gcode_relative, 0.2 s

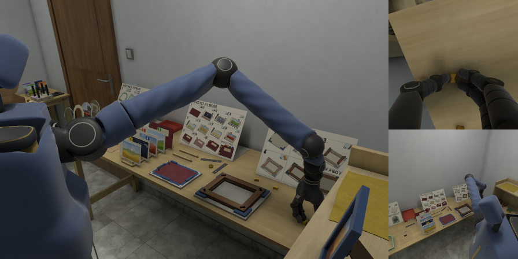R -51 -1045 23, 0 1 -100, 94 35 0, 19, tips 0 -21 176, 15 20 178, -15 20 178. Base. Camera -906 -435 874, 90 -17 -41, -20 -98 -4

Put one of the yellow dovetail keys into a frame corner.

G91 G1 X-0.3 Y0.0 Z0.3 A-0.2 B0.0 C0.0 S16.4
M100 (thumb) 0.0 2.2 -0.6
M100 (index) 0.0 -2.6 -0.3
M100 (middle) 0.0 -1.2 -0.1
